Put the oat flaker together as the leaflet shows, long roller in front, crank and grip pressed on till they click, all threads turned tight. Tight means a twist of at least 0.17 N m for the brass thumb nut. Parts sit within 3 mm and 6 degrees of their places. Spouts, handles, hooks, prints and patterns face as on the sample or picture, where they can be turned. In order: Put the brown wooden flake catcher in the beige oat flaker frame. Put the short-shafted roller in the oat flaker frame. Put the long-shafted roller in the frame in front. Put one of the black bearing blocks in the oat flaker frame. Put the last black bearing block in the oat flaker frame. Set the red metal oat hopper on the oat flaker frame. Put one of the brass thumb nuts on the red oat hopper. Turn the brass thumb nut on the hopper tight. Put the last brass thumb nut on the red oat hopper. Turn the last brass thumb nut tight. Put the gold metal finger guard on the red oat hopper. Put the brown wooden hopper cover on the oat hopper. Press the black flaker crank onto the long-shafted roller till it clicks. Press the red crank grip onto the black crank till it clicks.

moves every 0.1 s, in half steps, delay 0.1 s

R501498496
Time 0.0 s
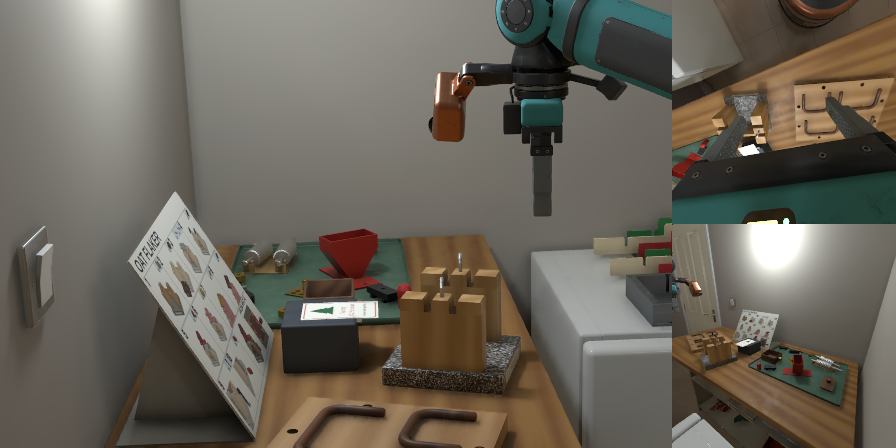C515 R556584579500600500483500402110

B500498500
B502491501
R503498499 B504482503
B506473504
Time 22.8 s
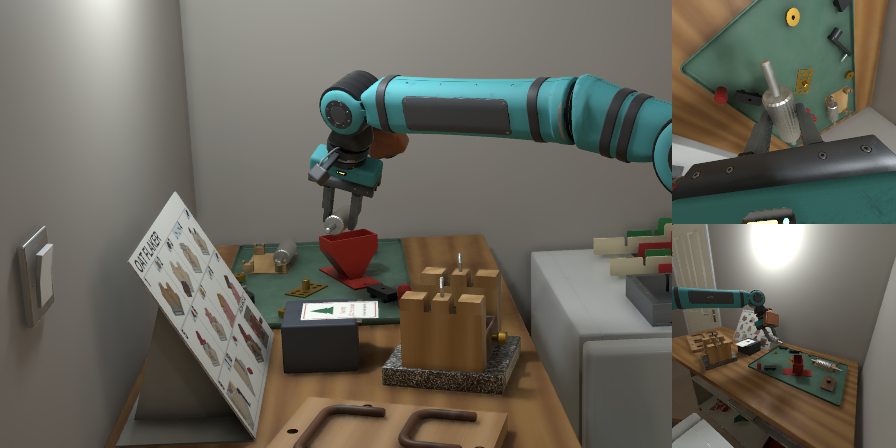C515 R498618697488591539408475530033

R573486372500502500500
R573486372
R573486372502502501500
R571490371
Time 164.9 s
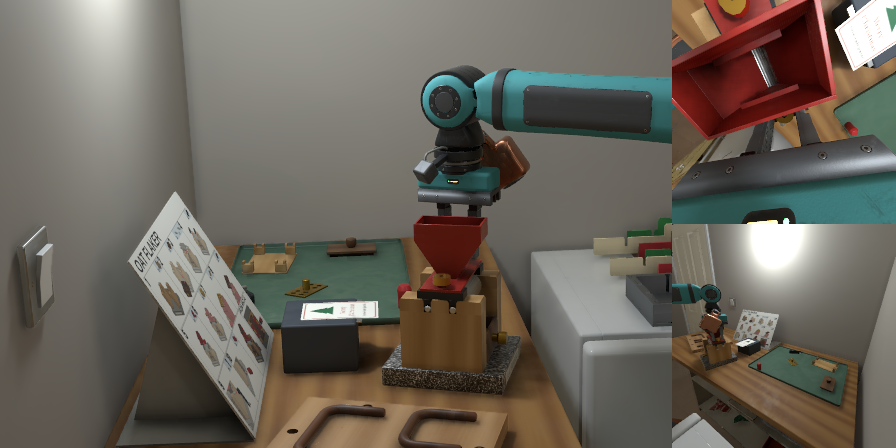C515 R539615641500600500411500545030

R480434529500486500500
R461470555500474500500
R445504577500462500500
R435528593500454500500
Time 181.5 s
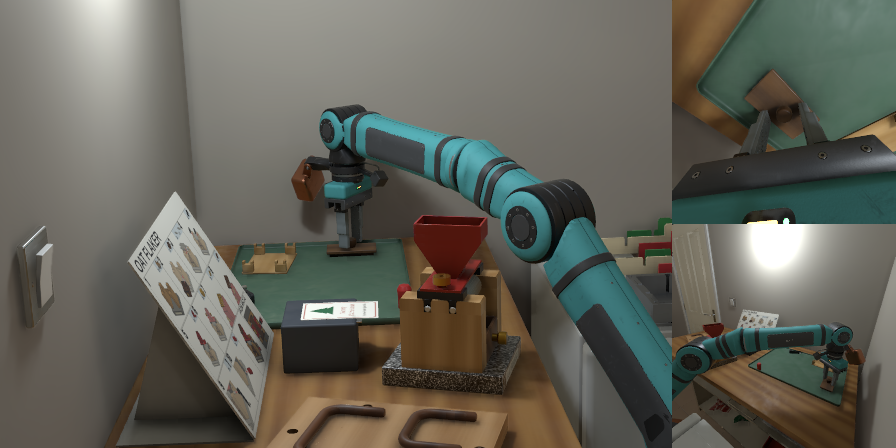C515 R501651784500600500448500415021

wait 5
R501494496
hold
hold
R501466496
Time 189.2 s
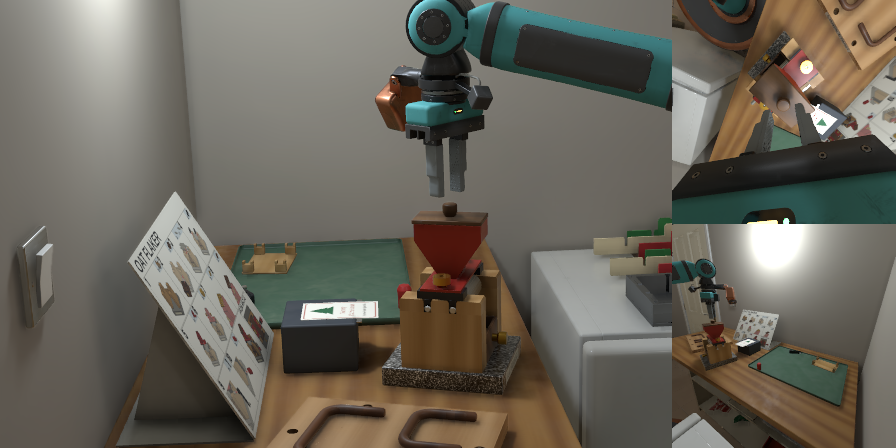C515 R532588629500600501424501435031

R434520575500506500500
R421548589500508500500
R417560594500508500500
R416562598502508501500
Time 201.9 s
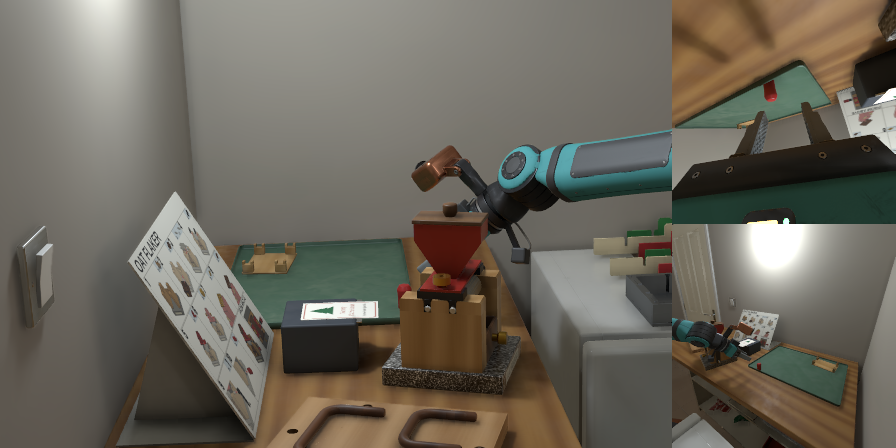C515 R529639690428562530461499408047

R498522521
hold
hold
hold
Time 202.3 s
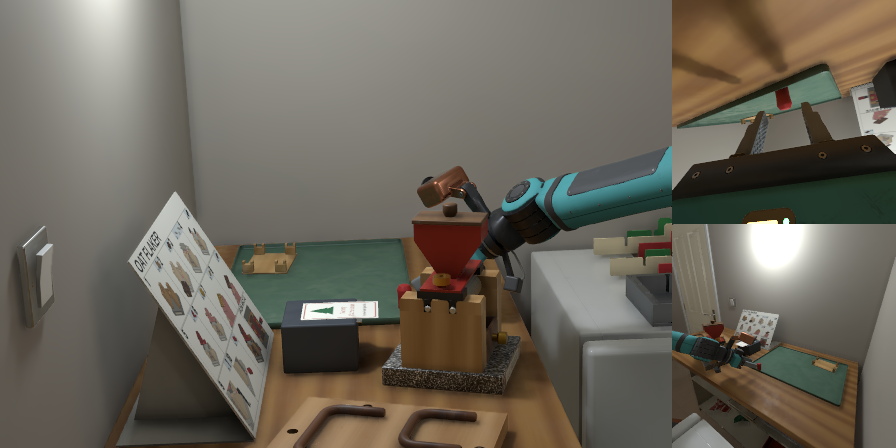C515 R528643694425556534459500409047

R488508504
R473518509
R462528515
R458530518
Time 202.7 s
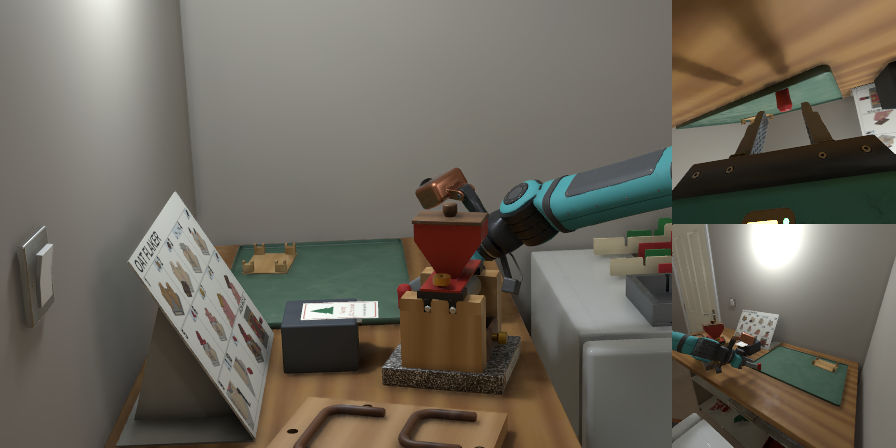C515 R525645695425556534458500409047

R466522514
R479514509
hold
R496500499
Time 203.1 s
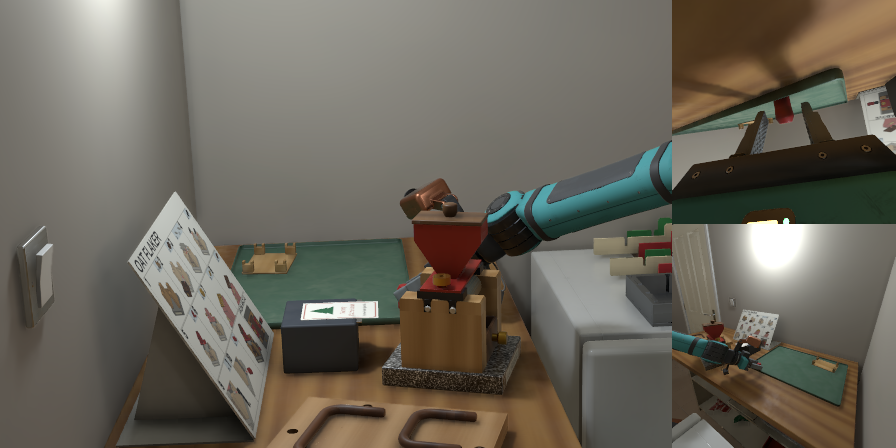C515 R520649697425556534458500409047

hold
hold
R503498499501500503460
R503498499501500503460
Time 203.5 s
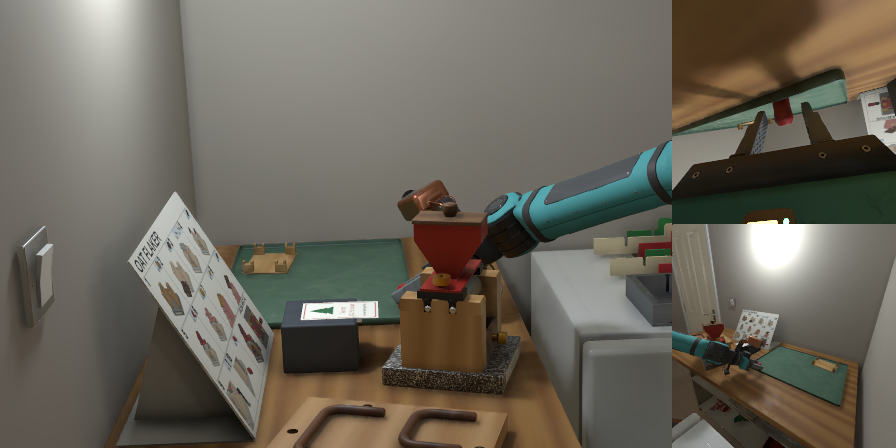C515 R519649697425556534458500409047

R503496499500500500460
R501496498500500500476
hold
hold
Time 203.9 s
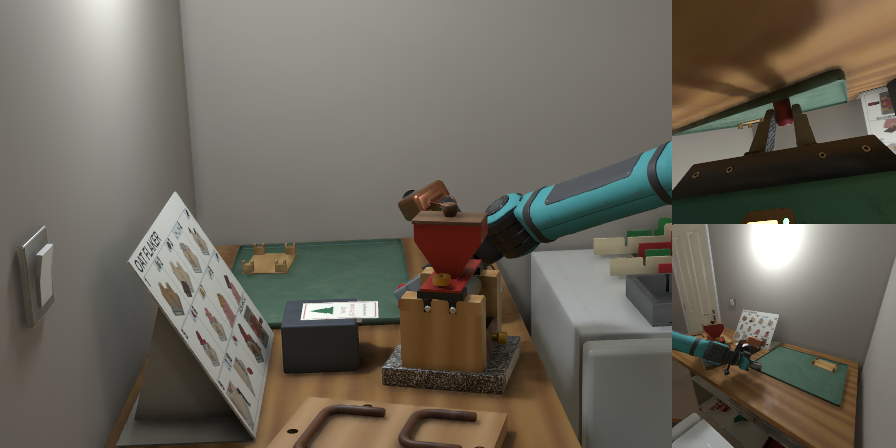C515 R520649697424556534458500409023

hold
hold
R503468499
R503442497
R510428491490502503500
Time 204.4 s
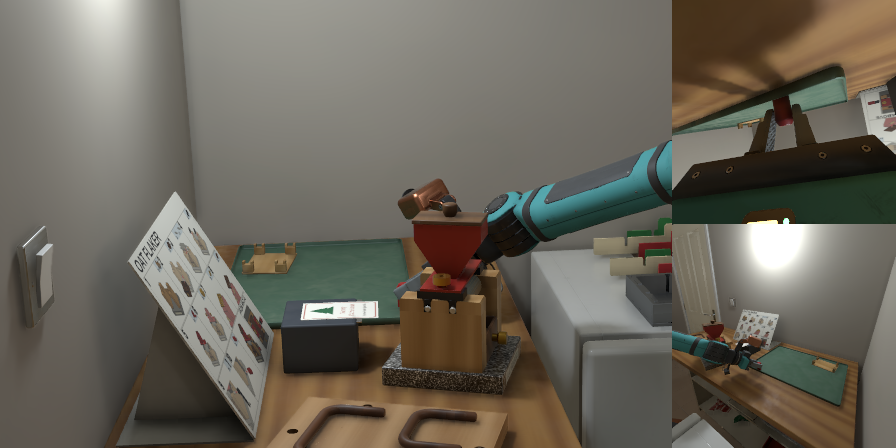C515 R519646697424556534458500409023

R517436483481504505500
R524456477468506509500
R531478471461508510500
R534494468456508513500
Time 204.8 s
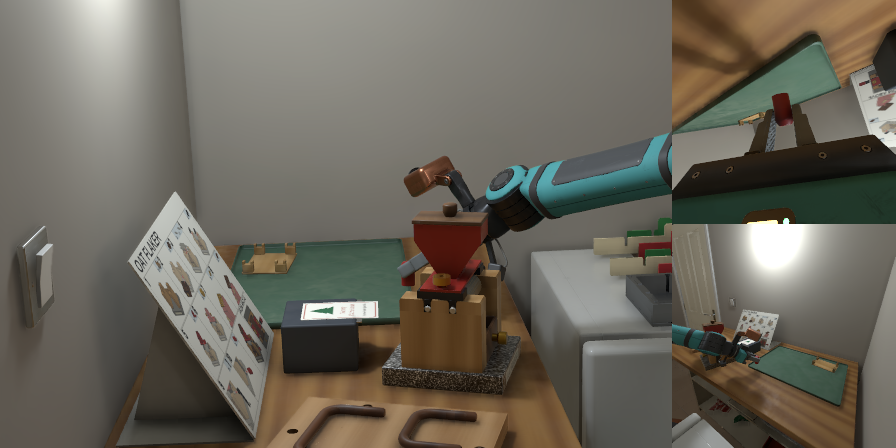C515 R522638694423557529456485411023

R537500465454508512500
R537504465452508513500
R537504465452508511500
R536506465451508510500
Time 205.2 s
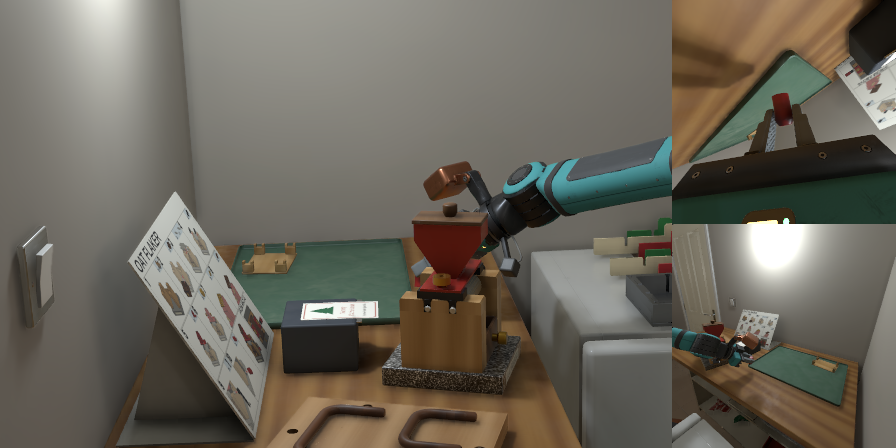C515 R528639689420557517454460421023

R536504465451508509500
R537502465451510509500
R537500465451510509500
R537500465452508507500
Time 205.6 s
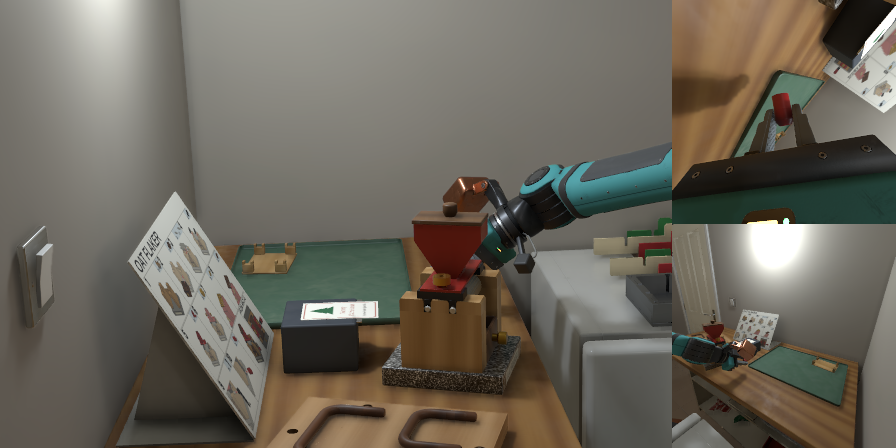C515 R534640684417556506453438437023

R537502465450508506500
R537502465451508504500
R537502465451508504500
R537502465452506502500
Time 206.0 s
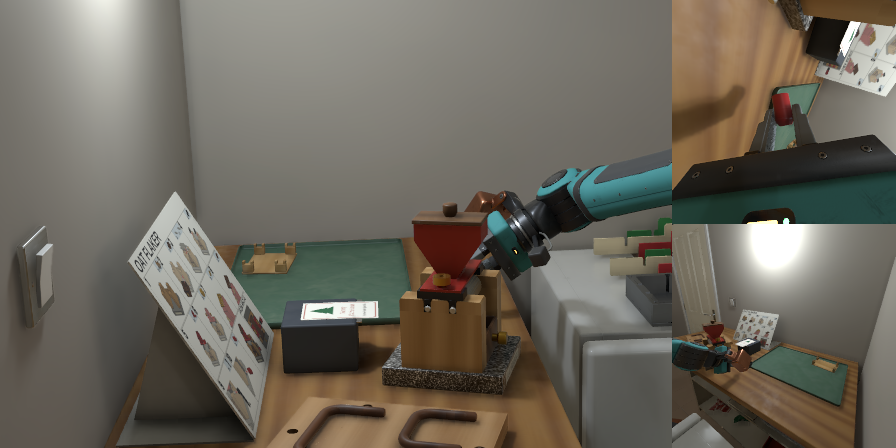C515 R539640678416554495453422459023

R537504467450506502500
R537506467450506502500
R537508467451506500500
R537508467451506500500
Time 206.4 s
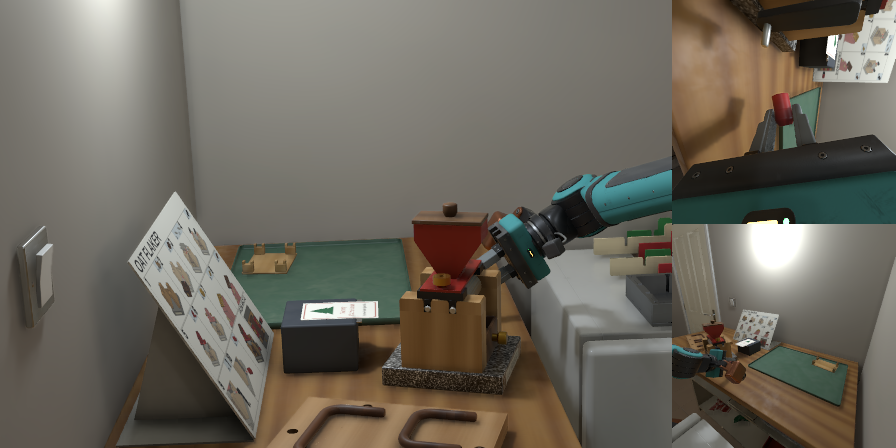C515 R545642673415550484453413483023

R537508467451504500500
R537508467451504500500
R535508467453504499500
R522506466466504499500
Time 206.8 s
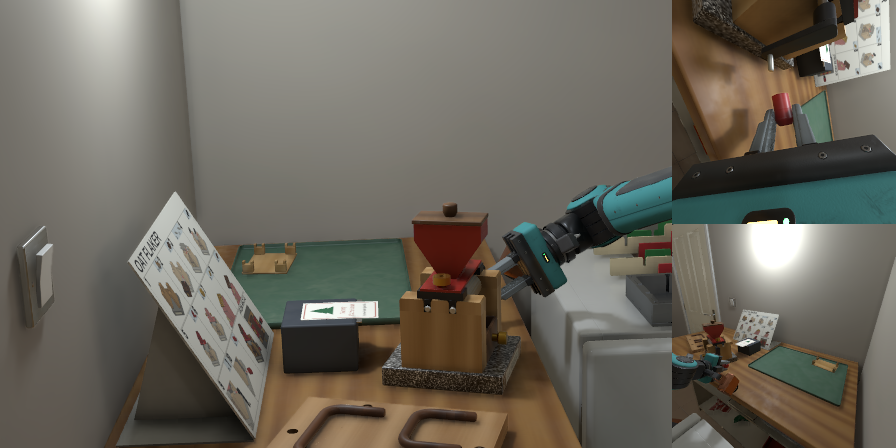C515 R550643668414544474453412509023

R509502467
R500500474
hold
hold
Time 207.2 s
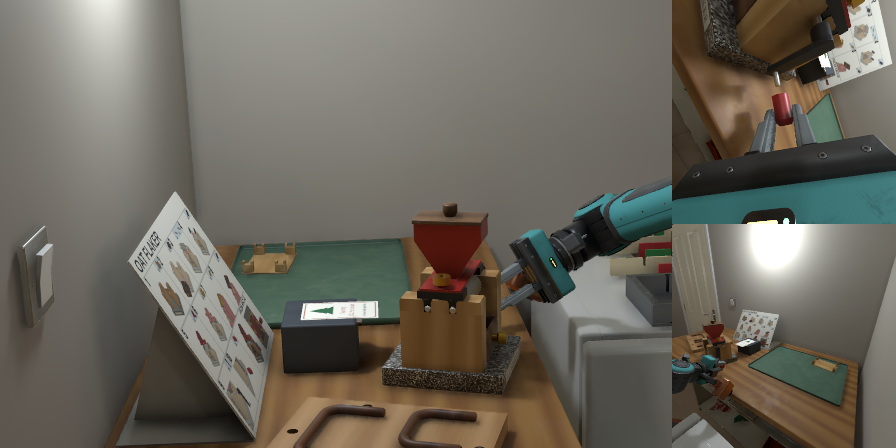C515 R551644664414542471453414517023

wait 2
R501498496
R501498492
R498496488500502500500
R497496486
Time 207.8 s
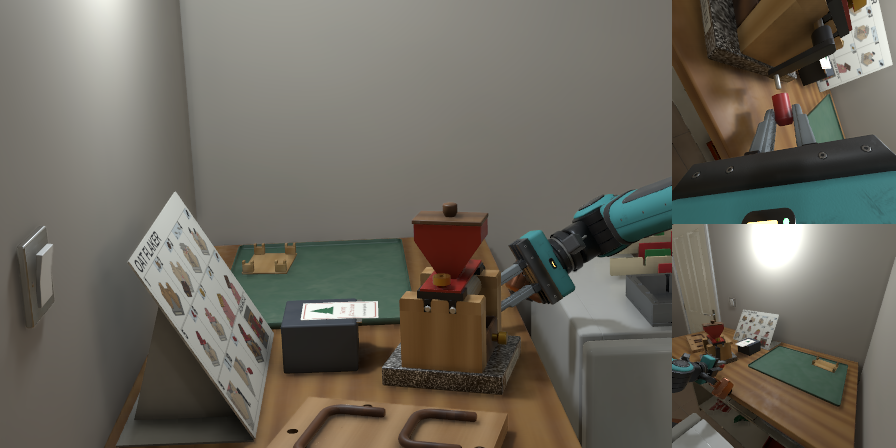C515 R551644663414542471453413517023

R498498484
R498498484
R498498484
R498498484
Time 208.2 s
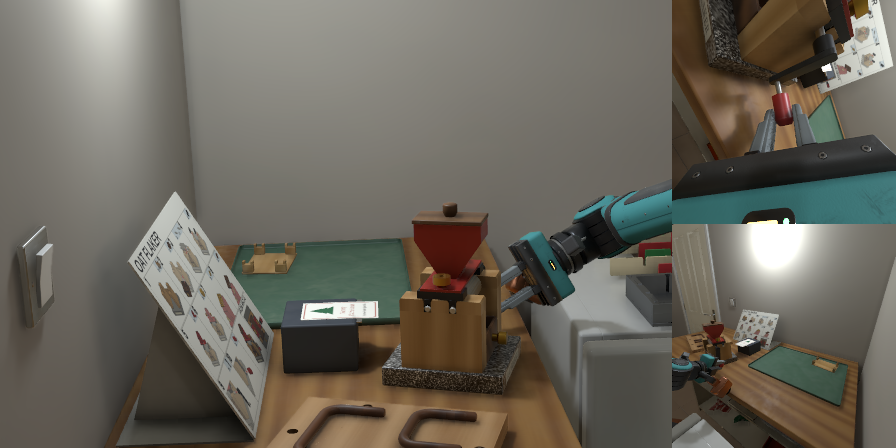C515 R550644660414542472453414517023

R498498484
R498498484
R498496484
R496496483
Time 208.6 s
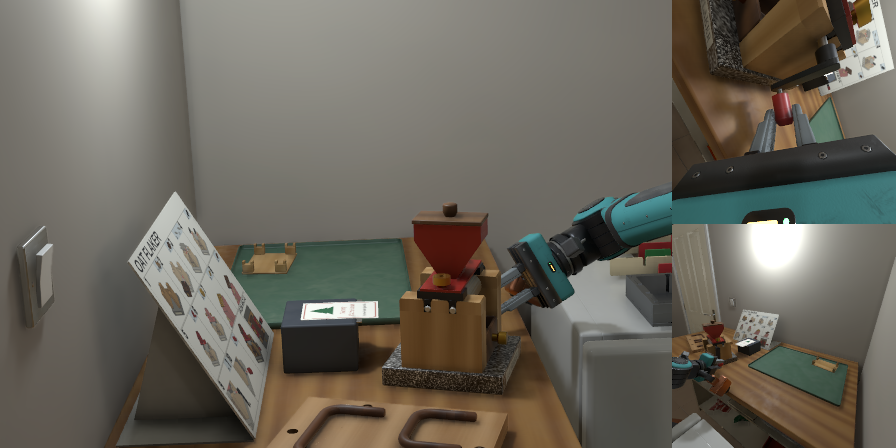C515 R549644658414542472453414517023

R495498485
R496498488
hold
hold
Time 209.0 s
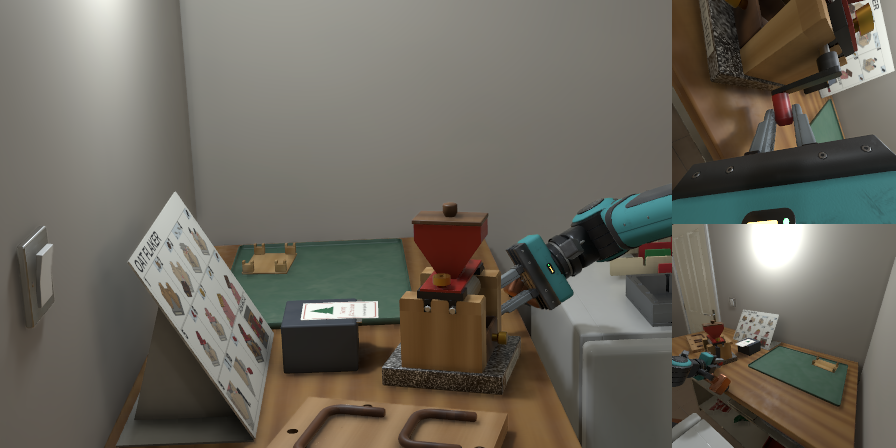C515 R549644656414542472453414517023

hold
R503498499
R504498501500500500510
R504498501500500500503
hold
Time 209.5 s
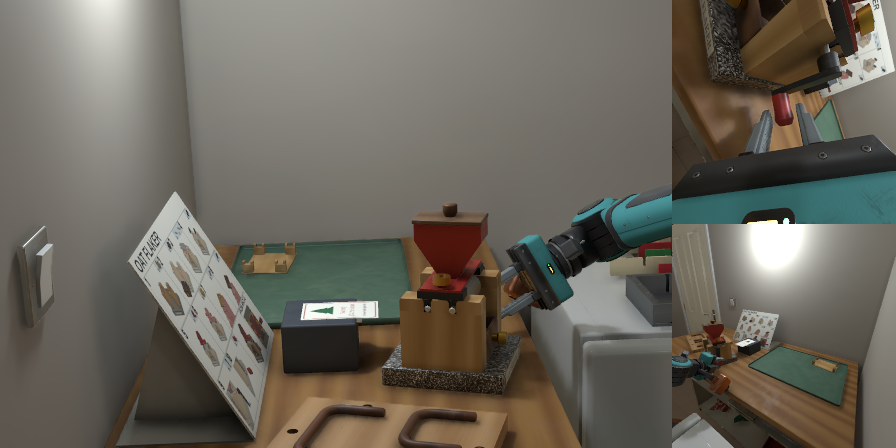C515 R549644656414542472453414517026

hold
R502498501
R497498503
R492498503
R490498503
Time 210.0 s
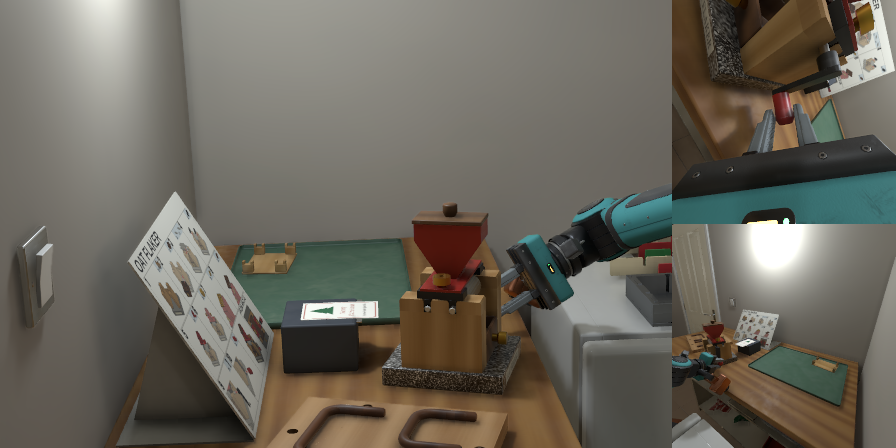C515 R548644657414542472453414517026

R492498503
hold
hold
hold
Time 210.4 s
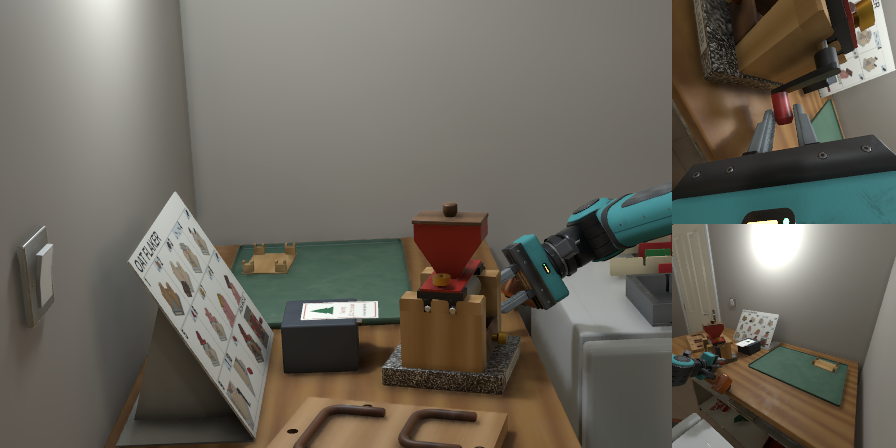C515 R547644657414542472452414517026

hold
R501498498500500500510
hold
hold
hold
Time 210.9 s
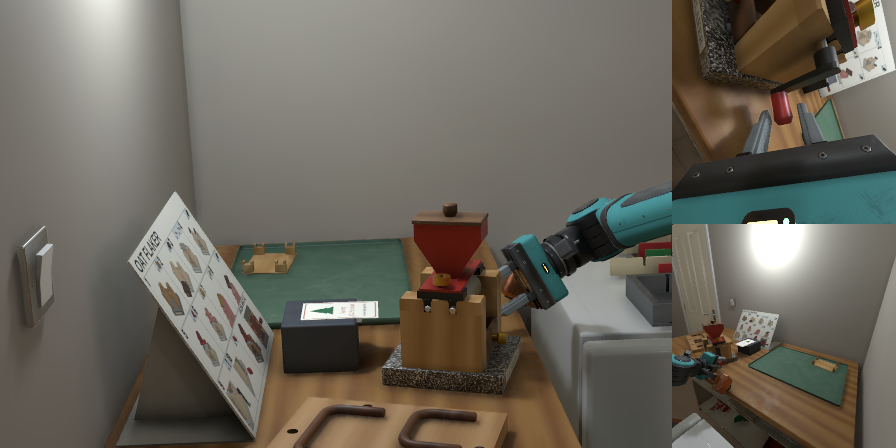C515 R547644657414542472452414517036

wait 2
R530484510
R555468518
R571440522
R565416520
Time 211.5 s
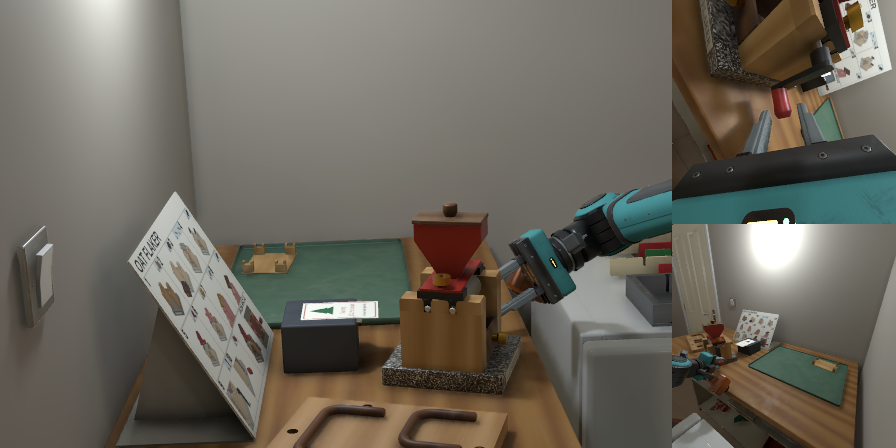C515 R553640660414542472453414517036

R546394514
R526378506
R512370503
R504372500
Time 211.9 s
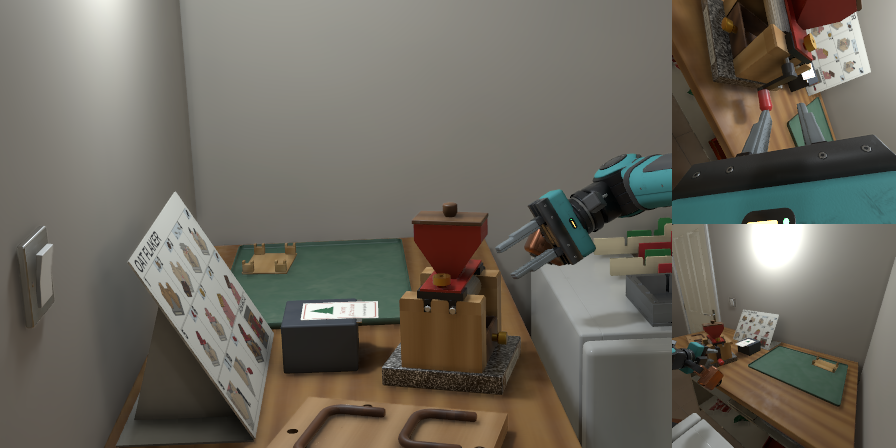C515 R559622661414542472452414517036

R503406499
R503446499
R503478499
hold
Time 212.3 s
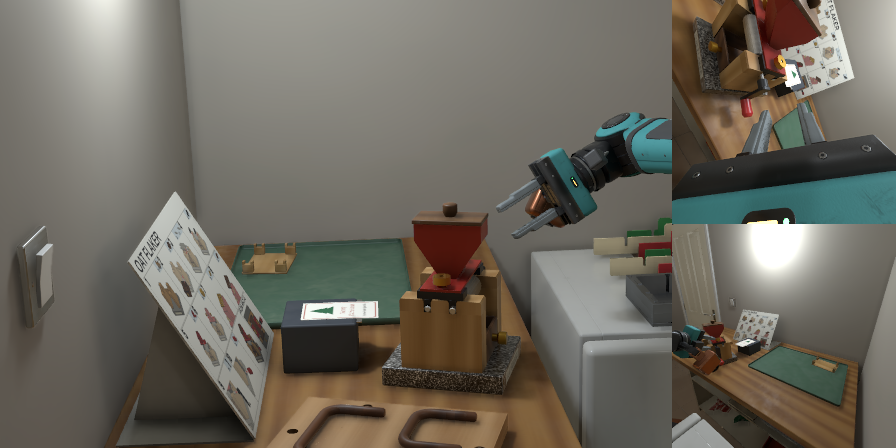C515 R559611661414542472452414517036

hold
hold
hold
hold
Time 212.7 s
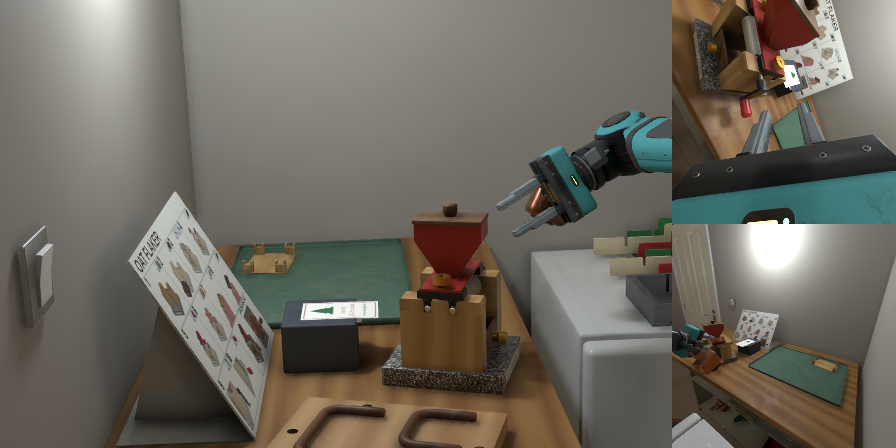C515 R559611661414542472452414517036

hold
hold
hold
hold
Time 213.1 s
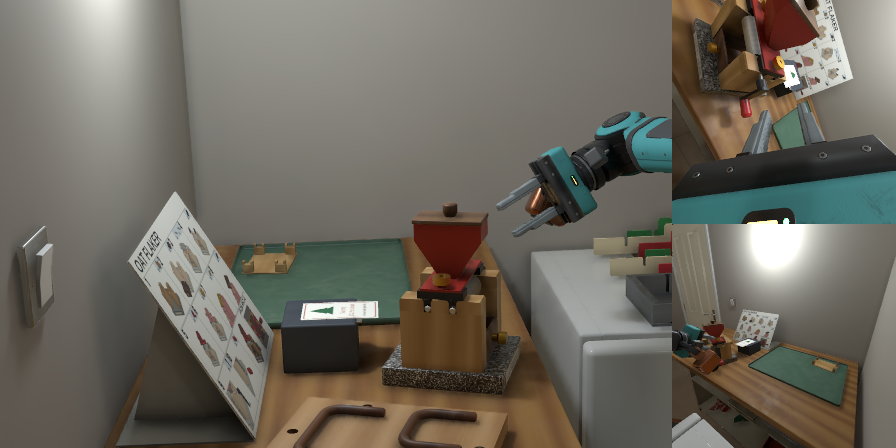C515 R559611661414542472452414517036

done
